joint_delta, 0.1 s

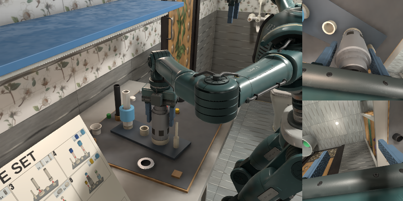R joints 138 70 -100 120 -57 112 -125, 309 -298 1191, 0 0 -100, 0 100 0, 110. L joints 84 70 -88 117 -93 88 -37, 394 309 954, 0 0 -100, -99 -10 0, 68. Torso joints 412. Base. Camera 67 1016 1427, 40 -79 -46, -89 -45 -1

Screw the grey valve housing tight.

L499500501500500500503500 B500500500
